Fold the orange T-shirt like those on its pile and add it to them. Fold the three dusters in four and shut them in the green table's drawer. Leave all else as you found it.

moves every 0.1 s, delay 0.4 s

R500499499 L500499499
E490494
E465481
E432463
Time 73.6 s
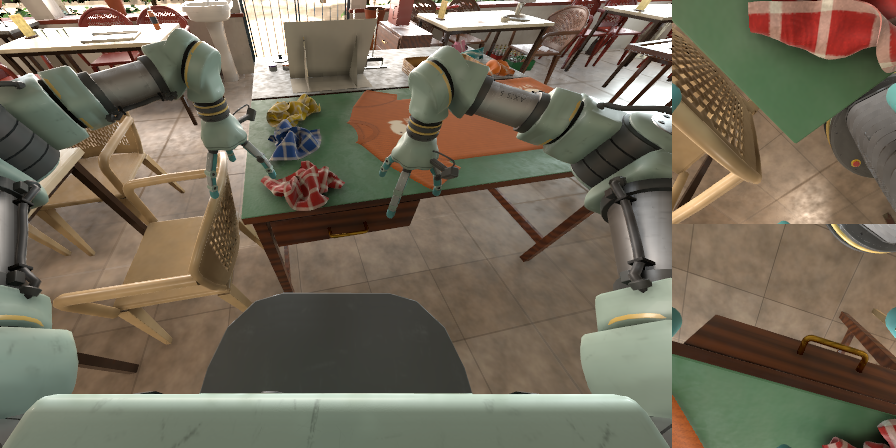C551 R542594353500600500400500499142t500418647i571541647m429541647e601543316 L440591365500600500600500501142t500582647i571459647m429459647e396536309 E500551

E403448
E390440
E397444
E423458
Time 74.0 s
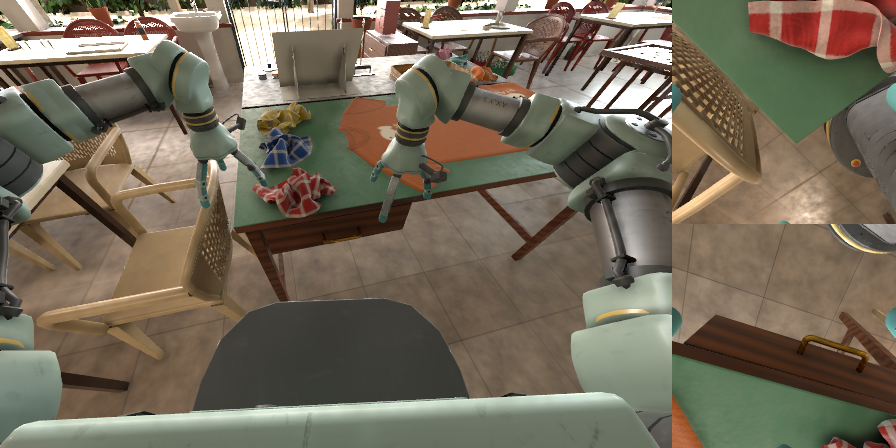C549 R533594355500600500400500492142t500418647i571541647m429541647e595544322 L430591359500600500600500508142t500582647i571459647m429459647e391537301 E496549

L501498499
hold
hold
hold
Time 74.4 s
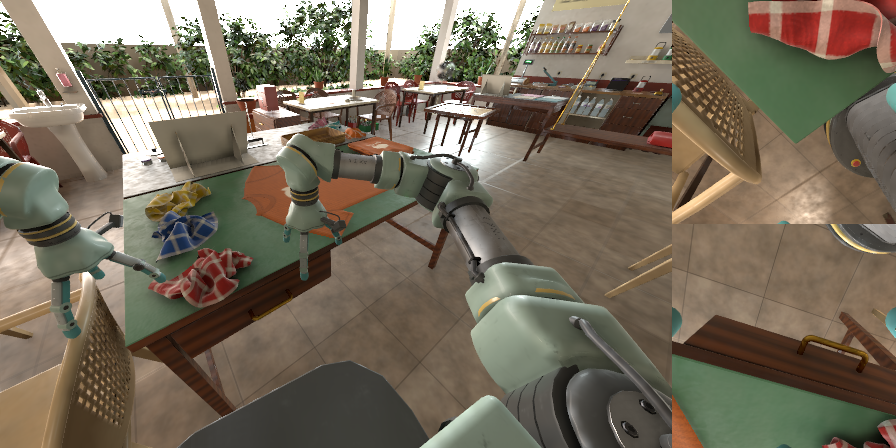C535 R478599354500600500413500451142t500418647i571541647m429541647e548549350 L383596315500600500587500549142t500582647i571459647m429459647e372541245 E471535

hold
hold
hold
R501497499 L501498499
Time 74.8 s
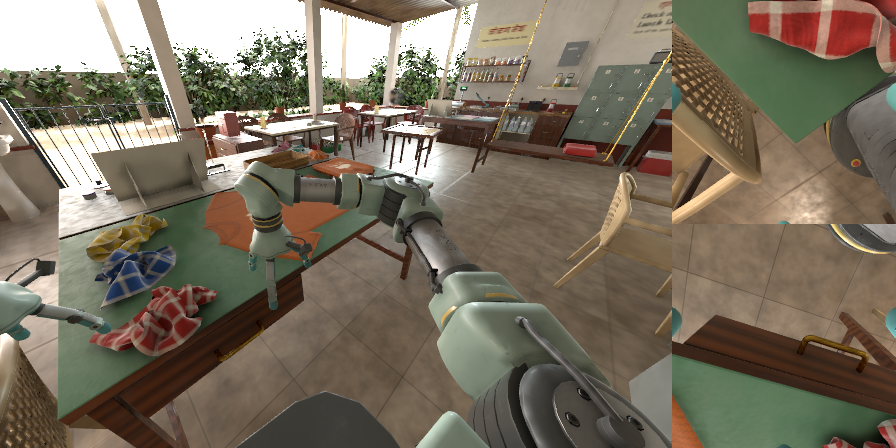C532 R465600351500600500419500442142t500418647i571541647m429541647e535550354 L375597301500600500581500558142t500582647i571459647m429459647e371543230 E465532

R501494499e498496500 L501495499e501497503
R501489499e498491500 L501489499e501492503
R501483499e498485500 L501483499e501485503
R501478499e498480500 L501477499e501480503
R501472499e498475500 L501472499e501475503
R501467499e498471500 L501467499e501471503
R501465499e498469500 L501465499e502469503
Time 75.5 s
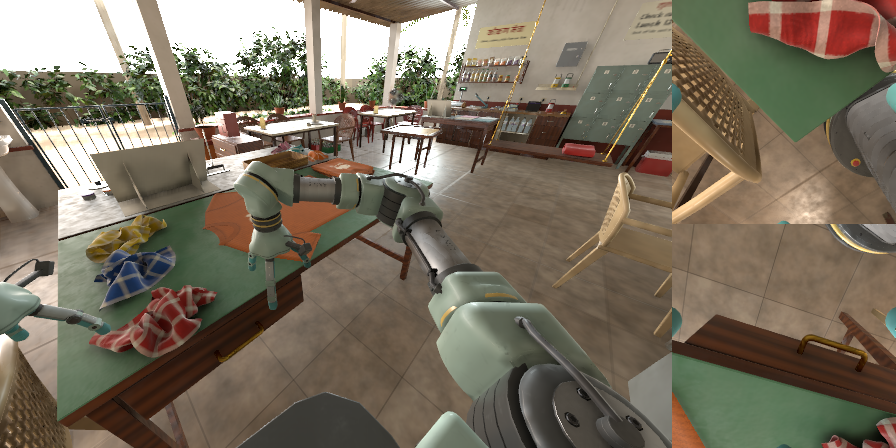C532 R465600350500600500419500442142t500418647i571541647m429541647e535550354 L375597301500600500581500558142t500582647i571459647m429459647e371542230 E465532

R501468500e498471500 L501467499e502471503
R501472499e498474500 L501472499e501474503
R501473499e498475500 L501473499e501475503
R500472499e498474500 L501472499e501474503
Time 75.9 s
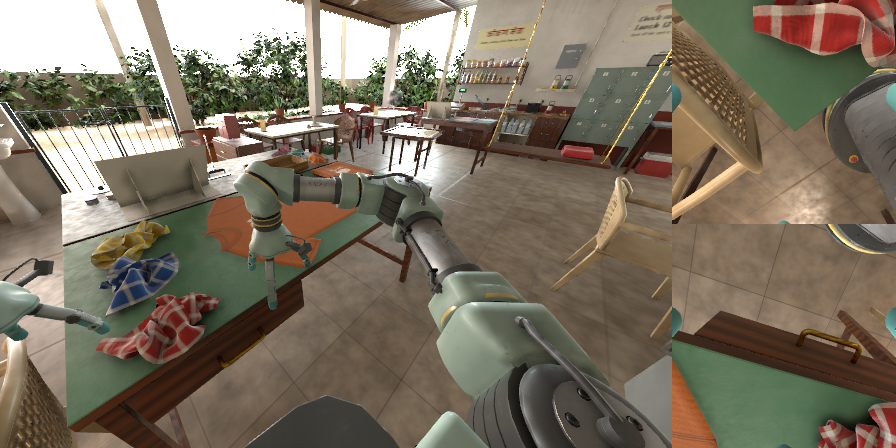C532 R465599350500600500419500442142t500418647i571541647m429541647e535549354 L375596301500600500581500558142t500582647i571459647m429459647e371542230 E465532

R500473499e498474500 L501472499e501475503
R501472499e498474500 L501471499e501474503
R501472499e498474500 L501472499e501474504
R501471499e498473500 L501471499e501473504
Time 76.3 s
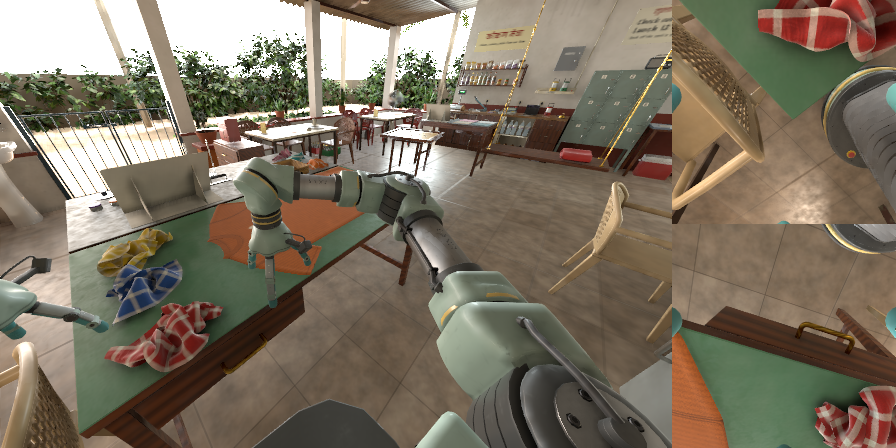C532 R465598351500600500419500442142t500418647i571541647m429541647e535549354 L375595301500600500581500558142t500582647i571459647m429459647e371541230 E465532

R501470499e498472500 L501470499e501472504
R501469499e498471500 L501470499e501471503
R501469499e498471500 L501469499e501471503
R501468499e498470500 L501468499e501470504
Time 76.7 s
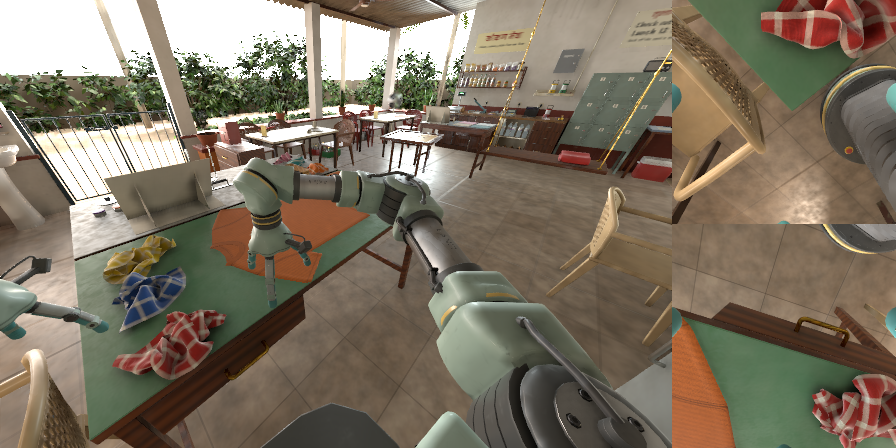C532 R465598350500600500419500442142t500418647i571541647m429541647e535549354 L375595301500600500581500558142t500582647i571459647m429459647e371541230 E465532

R501469499e498471500 L501468499e501471504
R501468499e498470500 L501468499e501470504
R501469499e498471500 L501469499e501471504
R501469499e497470500 L501469499e501470504
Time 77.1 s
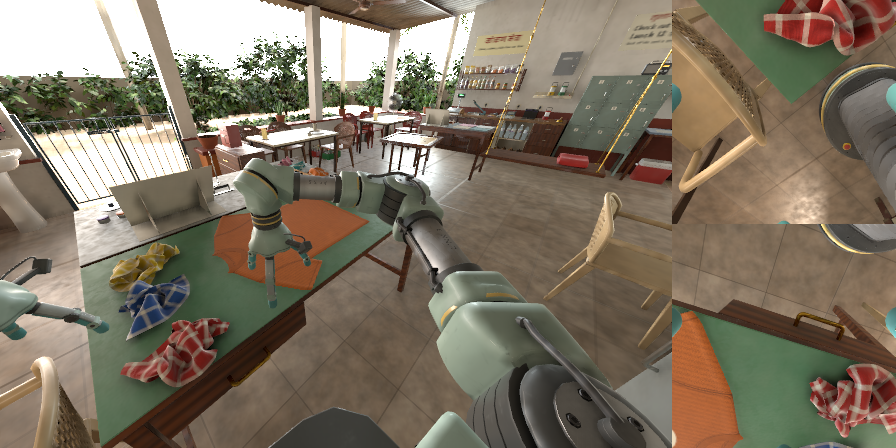C532 R465599350500600500419500442142t500418647i571541647m429541647e535548354 L375596301500600500581500558142t500582647i571459647m429459647e371540230 E465532

R501468499e497470500 L501468499e501470504
R501468499e497470500 L501468499e501470504
R501470499e498471500 L501470499e501472504
R501475499e498475500 L501475499e501475504
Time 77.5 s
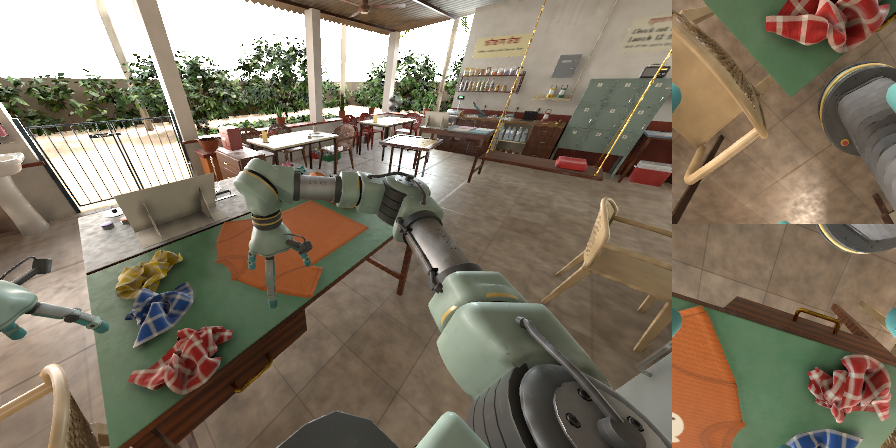C532 R465599350500600500419500442142t500418647i571541647m429541647e535549354 L375596301500600500581500558142t500582647i571459647m429459647e371542230 E465532

R501481499e498481500 L501481499e501481504
R501487499e497488500 L501487499e501488504
hold
hold
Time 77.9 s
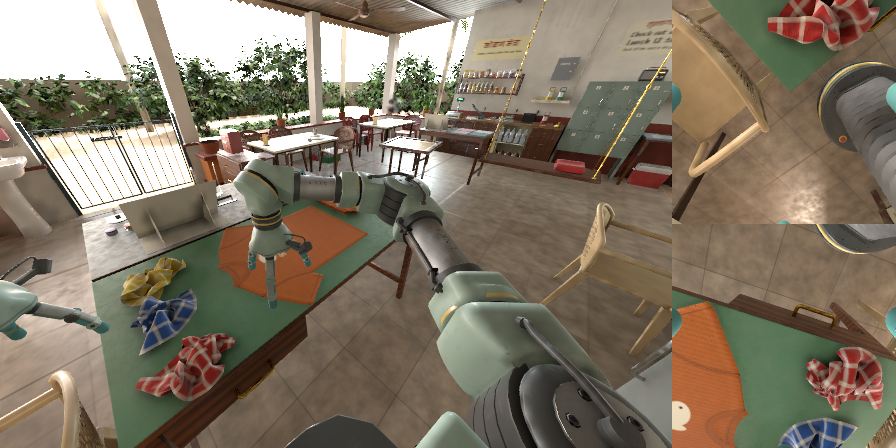C532 R466599350500600500419500442142t500418647i571541647m429541647e535549353 L375596301500600500581500558142t500582647i571459647m429459647e371542230 E465532

hold
R501498499
hold
hold
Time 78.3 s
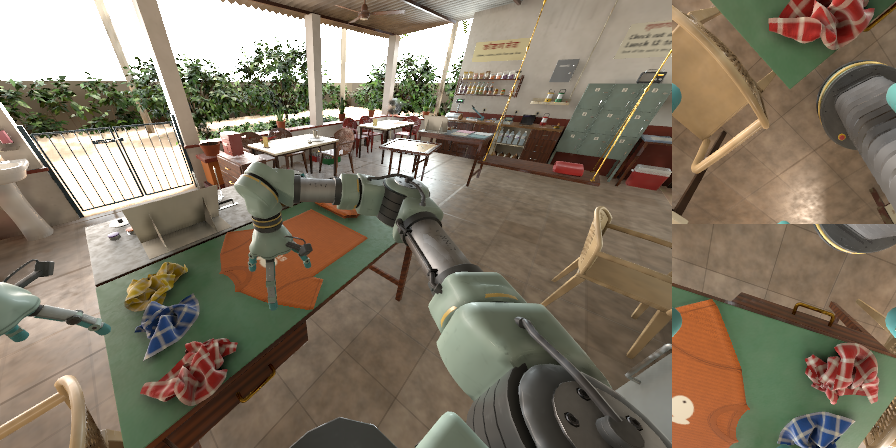C532 R465600350500600500419500442142t500418647i571541647m429541647e535550354 L375597301500600500581500558142t500582647i571459647m429459647e371543230 E465532

hold
B500498500
B502493501
B503487503
B505480504
B506473504
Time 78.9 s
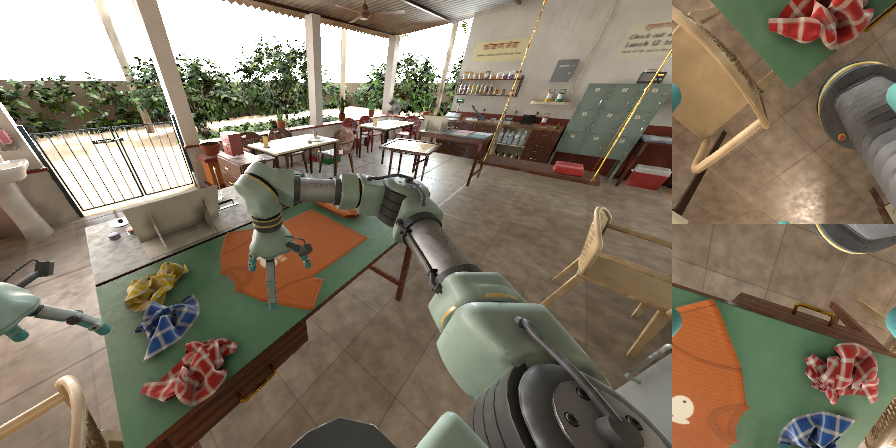C532 R466600350500600500419500442142t500418647i571541647m429541647e536550354 L375597301500600500581500558142t500582647i571459647m429459647e371543230 E465532

B508467505
B509462507
B511457508
B512452509
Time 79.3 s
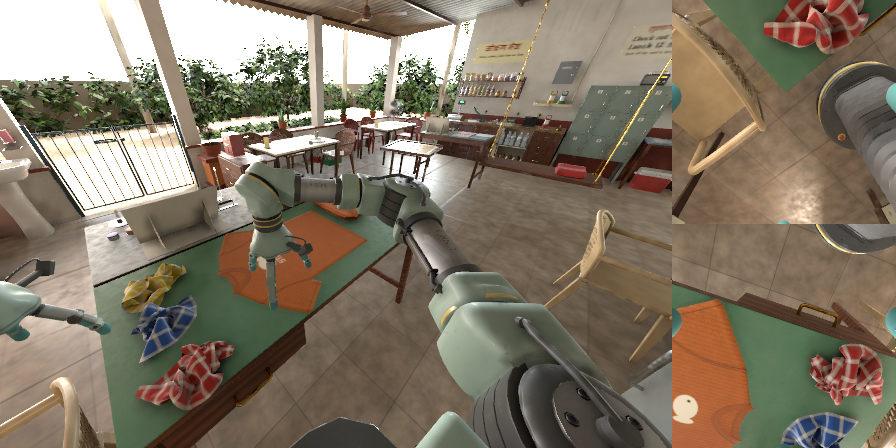C532 R466600351500600500419500442142t500418647i571541647m429541647e536550354 L375597301500600500581500558142t500582647i571459647m429459647e372543231 E465532

B513447509
B513443510
B514440510
B515437511
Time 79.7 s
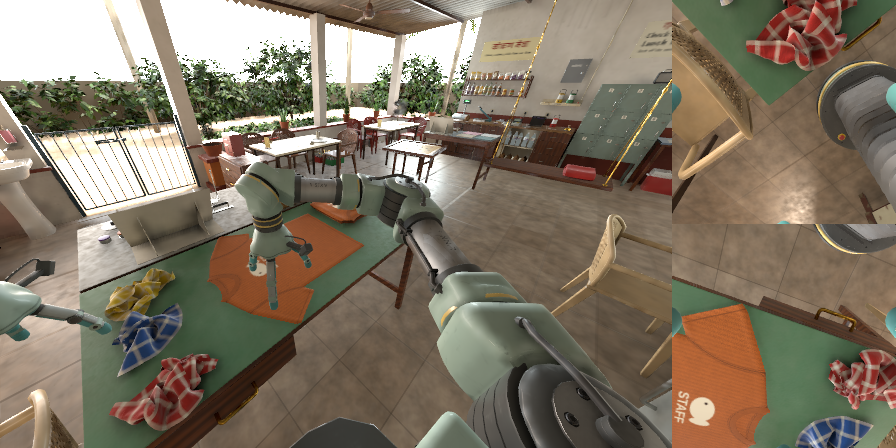C532 R466600351500600500419500442142t500418647i571541647m429541647e535550352 L375597301500600500581500558142t500582647i571459647m429459647e370543229 E465532

B516434511
B517431512
B517430512
B517430513
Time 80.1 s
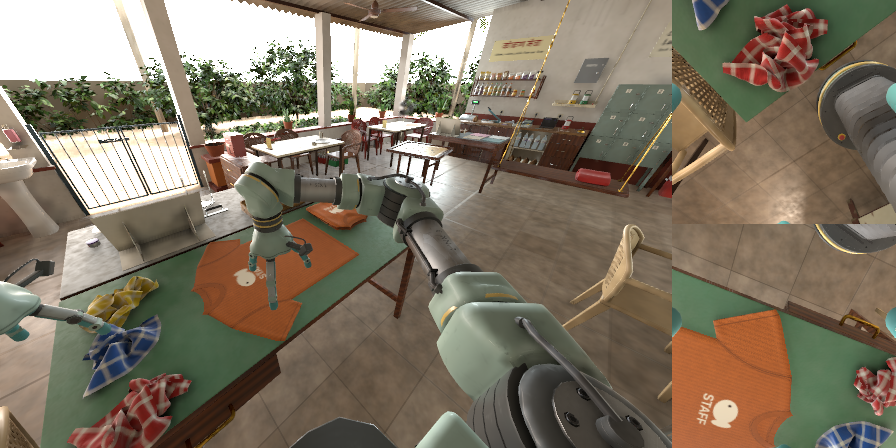C532 R466600351500600500419500442142t500418647i571541647m429541647e534550351 L375597301500600500581500558142t500582647i571459647m429459647e370543228 E465532

B517430513
B517430512
B517431512
B517433512
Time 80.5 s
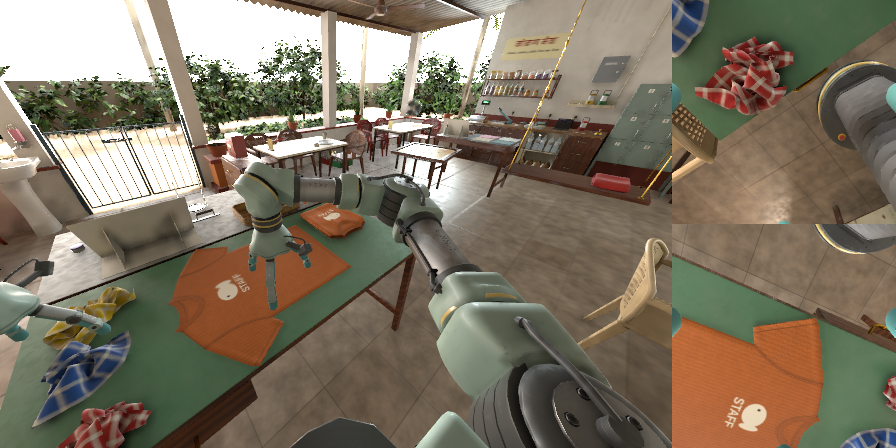C532 R465600350500600500419500442142t500418647i571541647m429541647e533550351 L375597301500600500581500558142t500582647i571459647m429459647e369543228 E465532

B516436512
B515439511
B514442510
B513445509
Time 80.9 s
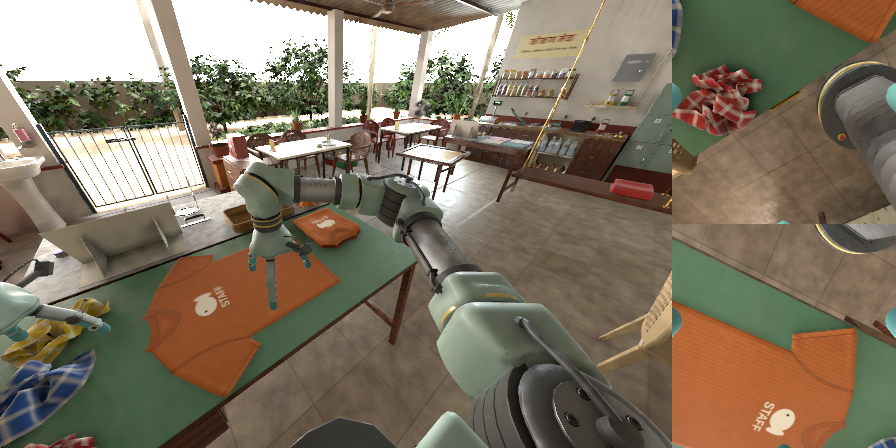C532 R465600350500600500419500442142t500418647i571541647m429541647e533550351 L375597301500600500581500558142t500582647i571459647m429459647e369543228 E465532

B512450508
B511455508
B510460507
B508465506
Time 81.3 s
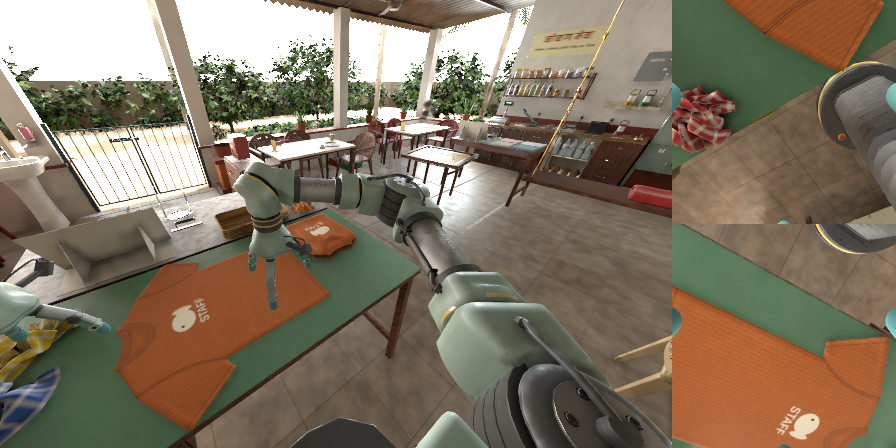C532 R465600350500600500419500442142t500418647i571541647m429541647e534550351 L375597301500600500581500558142t500582647i571459647m429459647e369542228 E465532

B506472505
B505478504
B504484503
B502490502
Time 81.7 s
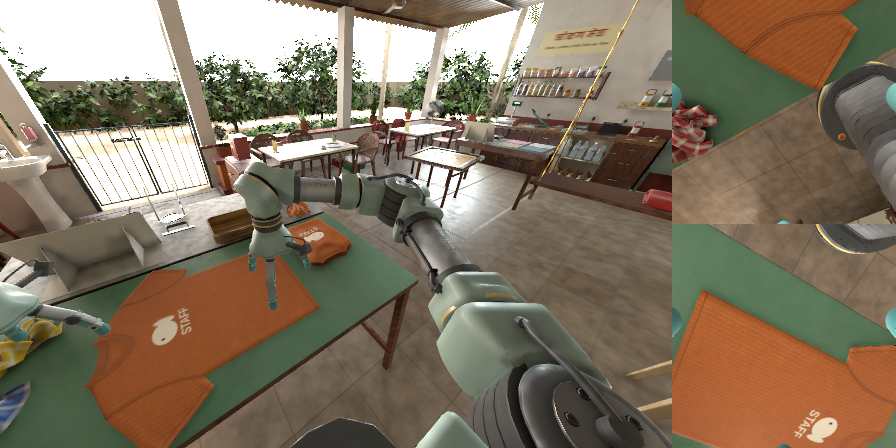C532 R465600350500600500419500442142t500418647i571541647m429541647e534550351 L375597300500600500581500558142t500582647i571459647m429459647e369542228 E465532

hold
hold
hold
hold
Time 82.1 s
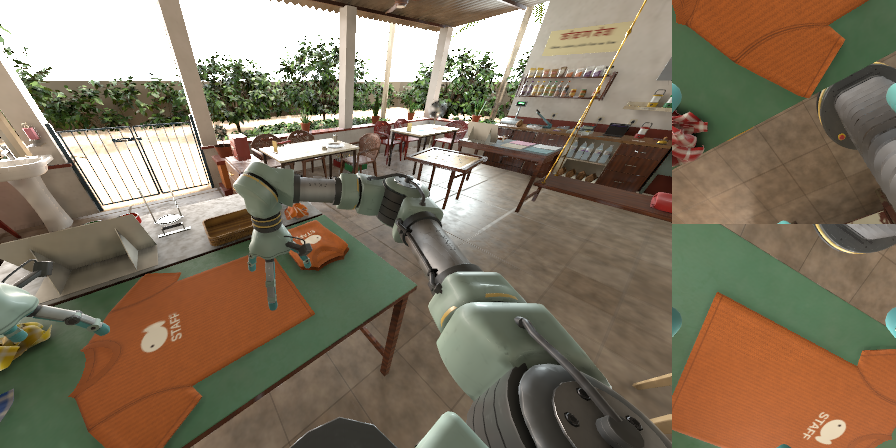C532 R465600350500600500419500442142t500418647i571541647m429541647e534550352 L375597300500600500581500558142t500582647i571459647m429459647e370542229 E465532

hold
hold
L502499500
hold
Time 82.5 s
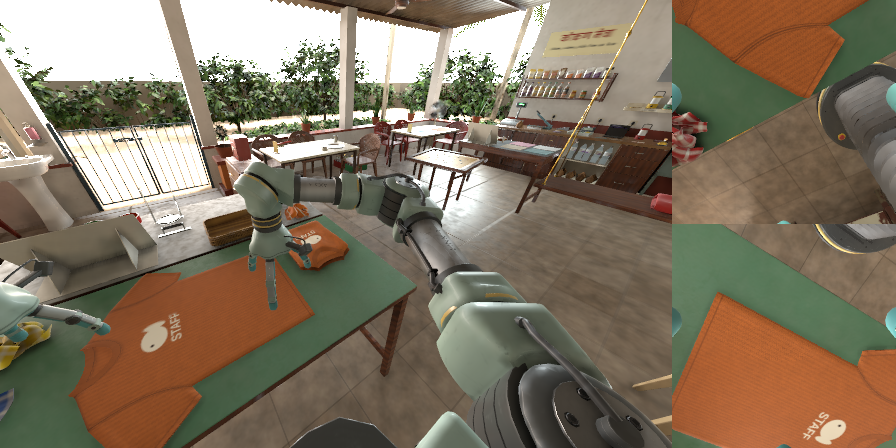C532 R466600350500600500419500442142t500418647i571541647m429541647e536550354 L375597301500600500581500558142t500582647i571459647m429459647e372542230 E465532

hold
hold
E504504
E524518
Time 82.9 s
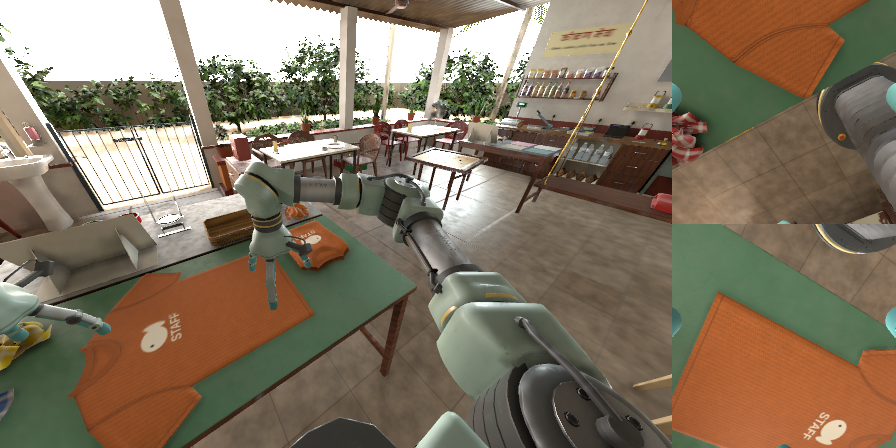C532 R465600350500600500419500442142t500418647i571541647m429541647e535550353 L375597301500600500581500558142t500582647i571459647m429459647e371542230 E465532

E555541
E587564
E607579
E608580
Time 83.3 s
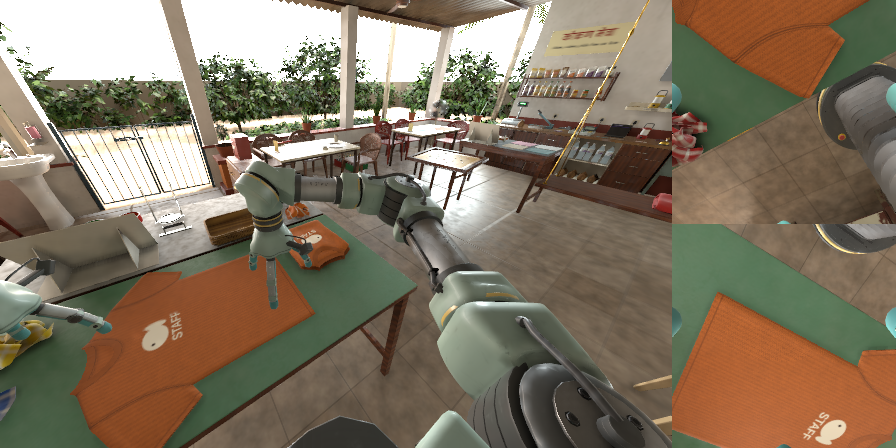C532 R467600351500600500418500442142t500418647i571541647m429541647e537550353 L376597302500600500582500558142t500582647i571459647m429459647e371542231 E465532

E589566
E556542
hold
hold
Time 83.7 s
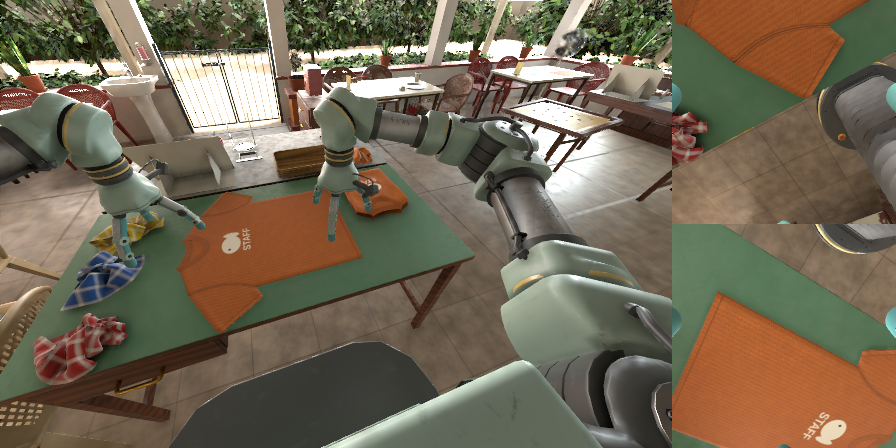C547 R510595358500600500404500474142t500418647i571541647m429541647e577545337 L408592343500600500596500526142t500582647i571459647m429459647e380537278 E485547

hold
hold
hold
hold
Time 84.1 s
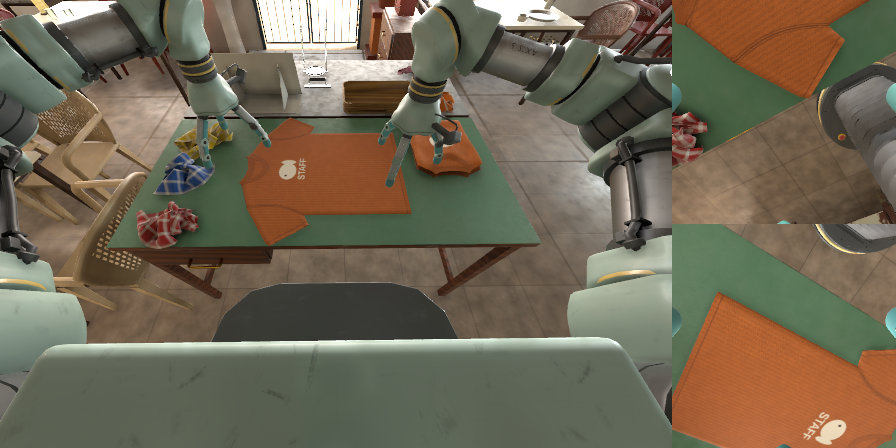C558 R541591355500600500400500498142t500418647i571541647m429541647e601541318 L439588366500600500600500502142t500582647i571459647m429459647e395534310 E500558

B501500500
B507502500
B517505500
B528508500
B536511501
B540512501
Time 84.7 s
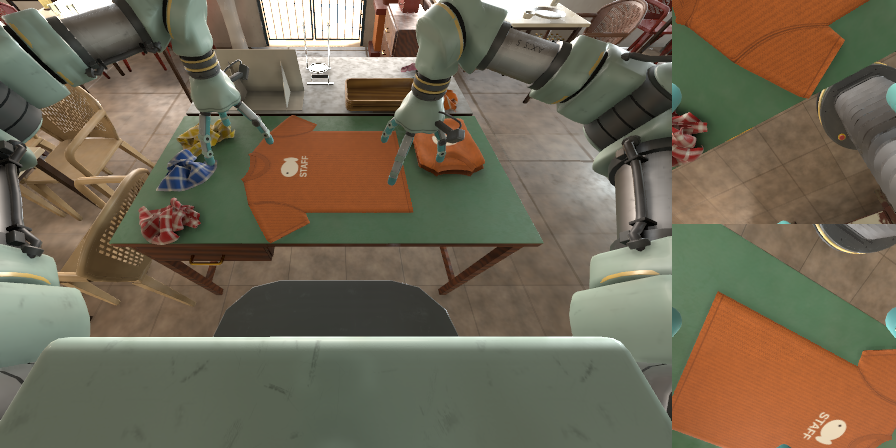C558 R542591355500600500400500499142t500418647i571541647m429541647e601541318 L439588366500600500600500501142t500582647i571459647m429459647e396534311 E500558

B541512500
B538511500
B531509501
B520506501
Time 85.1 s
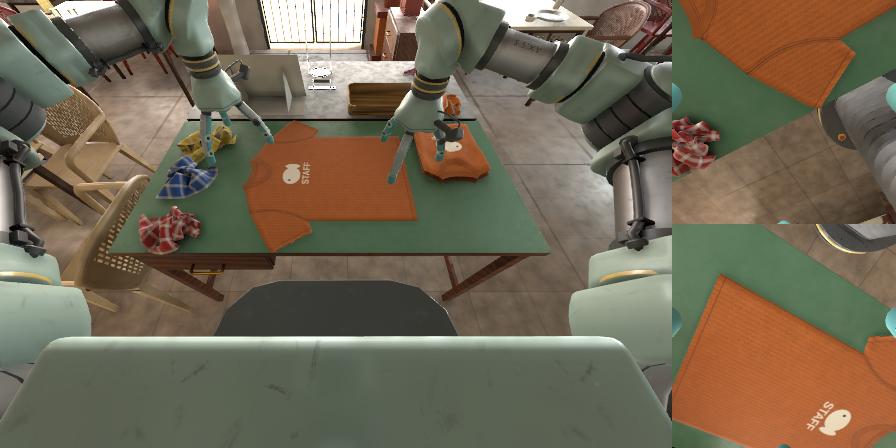C558 R542591357500600500400500499142t500418647i571541647m429541647e601542317 L439588368500600500600500501142t500582647i571459647m429459647e397534310 E500558

B509503500
hold
hold
hold
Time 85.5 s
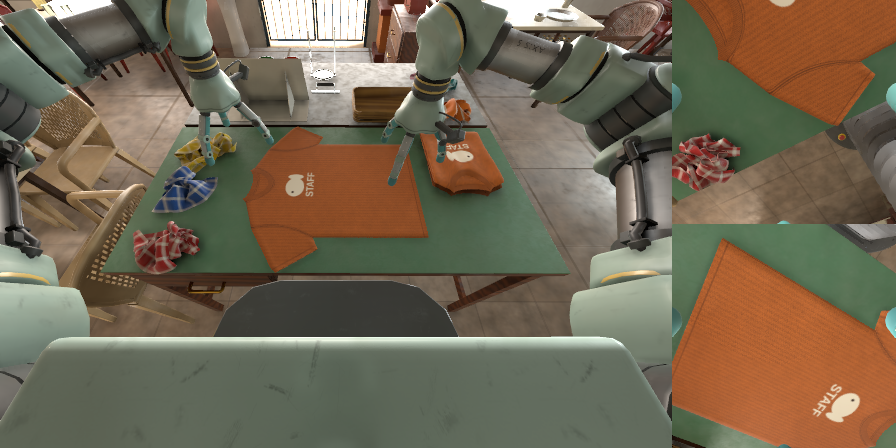C558 R542592354500600499400500499142t500418647i571541647m429541647e602541314 L440589365500600499600500501142t500582647i571459647m429459647e397534307 E500558

hold
hold
hold
hold
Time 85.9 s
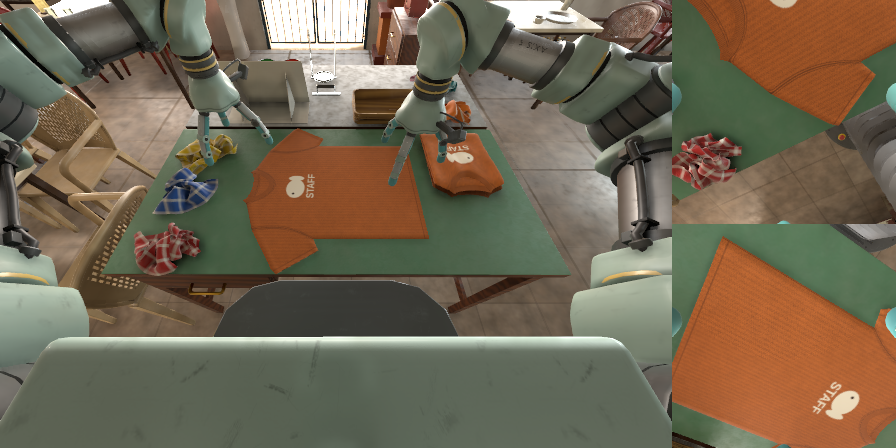C558 R542591355500600500400500499142t500418647i571541647m429541647e602541318 L439588366500600500600500501142t500582647i571459647m429459647e395534311 E500558

hold
hold
hold
hold
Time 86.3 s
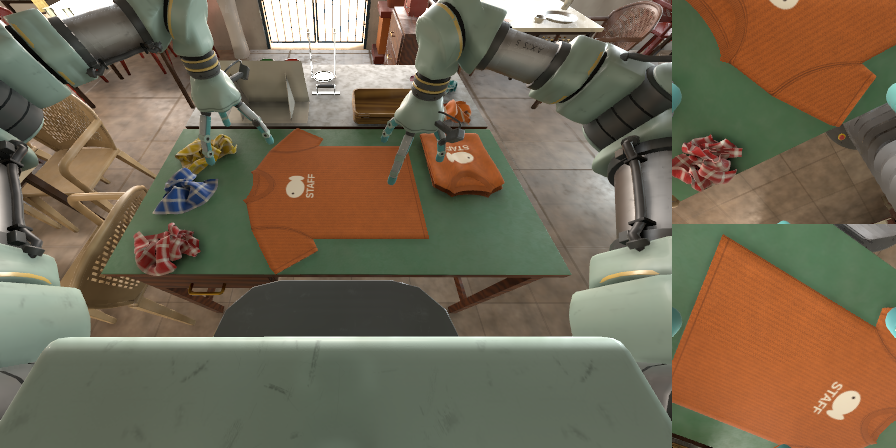C558 R542591355500600500400500499142t500418647i571541647m429541647e601541317 L439589366500600500600500501142t500582647i571459647m429459647e396534310 E500558

hold
R502504501500497500500t500501500 L499504500500497500500t500499500i499500500m501500500
R504509501500494500500t500506502i493496503m507496503 L498509499500494500500t500494502i492504503m508504503
R508516502500490500500t500503500i497498500m503498500 L497516499500490500500t500497500i497502500m503502500
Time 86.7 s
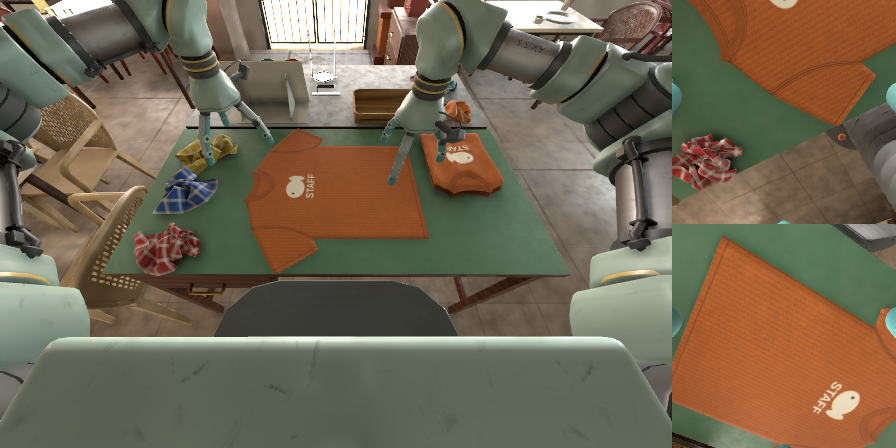C558 R542591355500600500400500499142t500418647i571541647m429541647e601541318 L439588366500600500600500501142t500582647i571459647m429459647e396534311 E500558

R510522503500486500500t500507502i490494503m510494503 L497522500500486500500t500492502i490506503m510506503
R512526505500484500500t500517503i477487504m523487504 L496526501500484500500t500482503i477514504m523514504
R513527506500483500500t500502499i499500498m501500498 L496529501500483500500t500498499i499501499m501501499
R513527506500483500500t500498498i504502497m496502497 L495529501500483500500t500502498i504498497m496498497
